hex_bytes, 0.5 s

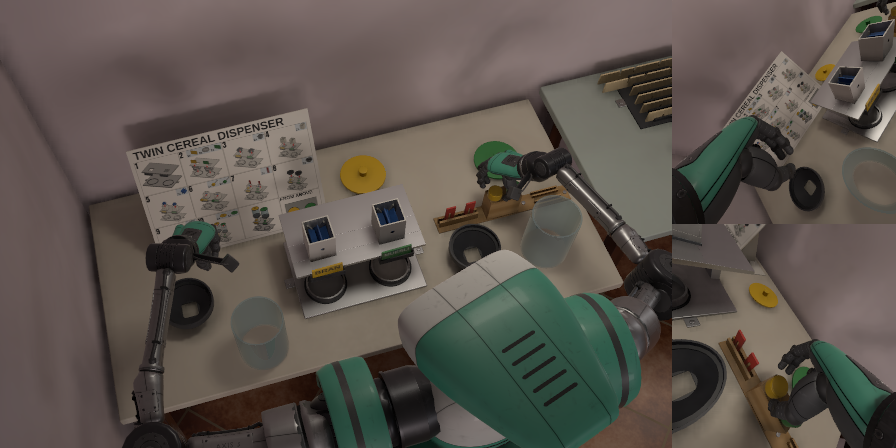R 345 1594 1021, 0 100 -1, -72 0 70, 45, tips 15 17 124, 24 77 125, 7 77 125, -10 40 66, -21 39 59. L -284 1398 738, -1 100 0, -16 0 -99, 11, tips 15 -34 124, 24 -60 126, 6 -60 125, -10 -40 66, -21 -39 59. Base. Camera 2464, -2 86 50, 100 2 0

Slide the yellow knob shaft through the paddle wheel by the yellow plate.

80180485980080080090F7FF8358008007E68008007E6801800800800800800800800800800800800800DF8800800800800800800800800800800800800800800800800800800
